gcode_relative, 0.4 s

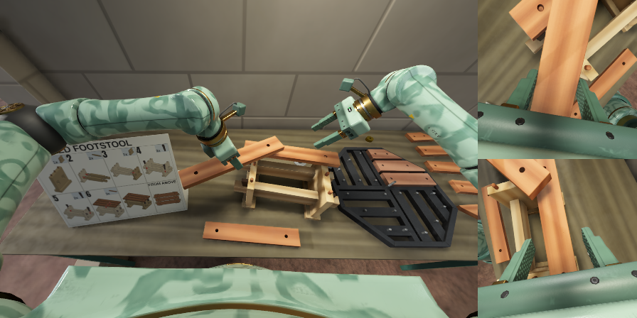R 489 -236 260, 8 58 -81, 99 -16 -1, 68. L 414 24 234, 18 -33 -93, -89 -46 0, 55. Base. Camera 118 2 617, 61 2 -80, 3 -100 0

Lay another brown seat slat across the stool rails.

T2 G91 G1 X-23.3 Y-65.8 Z0.0 A-0.2 B0.1 C-16.0 S45.0
